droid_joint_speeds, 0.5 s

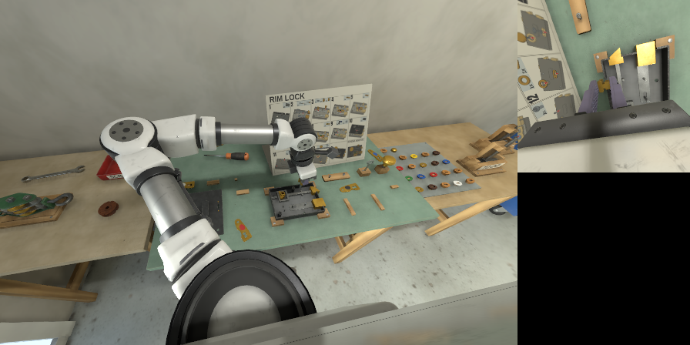R joints -36 103 90 128 86 67 -2, 594 -238 64, 9 -27 -96, -100 -2 -9, 22. Torso joints 613. Base. Head -10 50. Camera 246 -14 550, 63 -11 -76, -17 -99 0

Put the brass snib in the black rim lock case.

[0.01, -0.01, 0.03, 0.00, 0.03, -0.02, -0.01, 1.00, 0.000, 0.000, 0.000, 0.000, 0.00, 0.00]
